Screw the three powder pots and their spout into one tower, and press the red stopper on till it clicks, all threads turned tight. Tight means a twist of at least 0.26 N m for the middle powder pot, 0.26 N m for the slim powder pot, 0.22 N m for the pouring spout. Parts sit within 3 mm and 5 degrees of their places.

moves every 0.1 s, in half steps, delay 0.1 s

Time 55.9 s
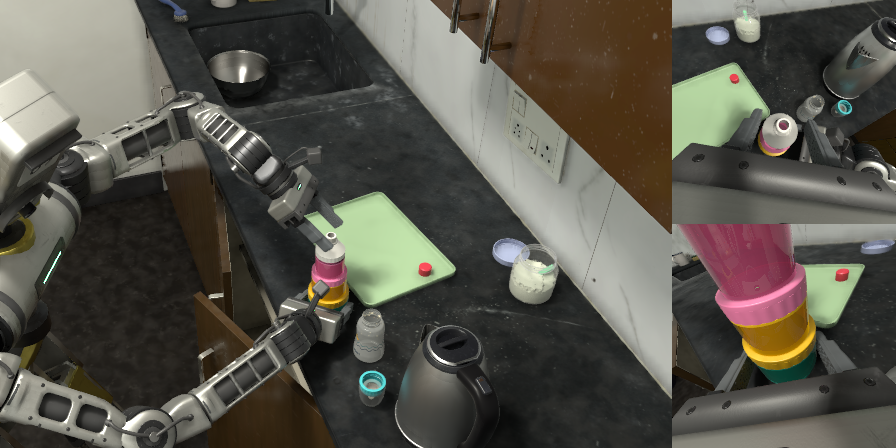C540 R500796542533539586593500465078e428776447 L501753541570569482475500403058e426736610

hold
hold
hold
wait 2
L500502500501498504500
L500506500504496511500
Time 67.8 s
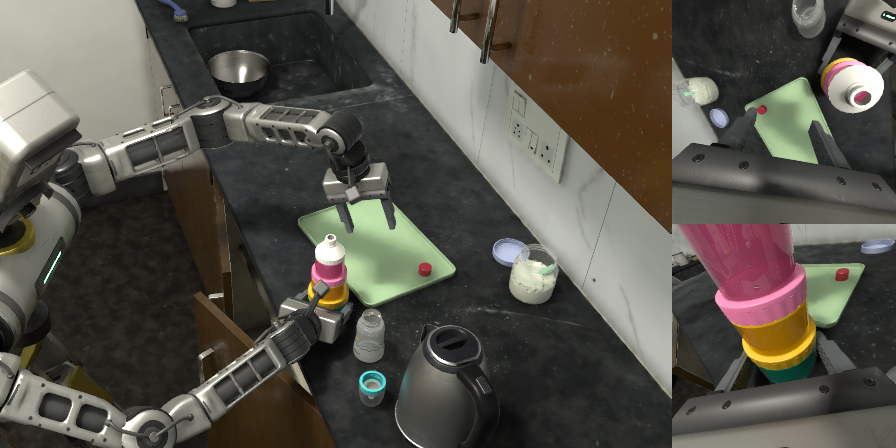C540 R500796542533539586593500465078e428776447 L520757553535594497407535510058e442726590

L578544544447412465500
L576568545443416466500
L571586542437420469500
L562594537434424472500
L541596525434430482500
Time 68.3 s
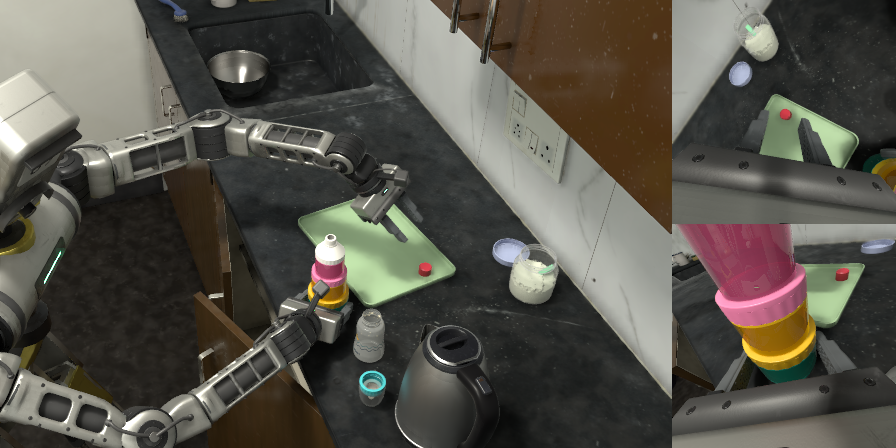C540 R500796542533539586594500465078e428776447 L541770565565576496448540425041e439739595

L523590512437438491500
L509568504455458496500
L502544500475478499500
L498520500490490500500
L500506498
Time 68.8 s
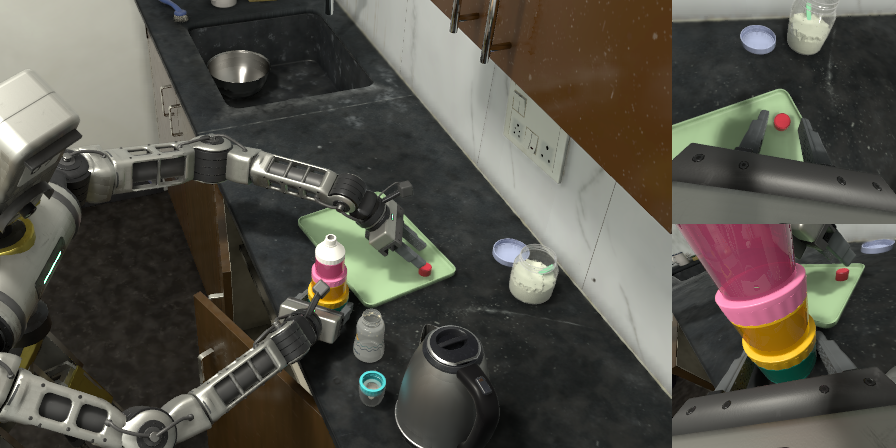C540 R500796542533539586594500465078e428776447 L547790569573568495492501400041e438751594

hold
hold
L508510500
L516520499
L516526499
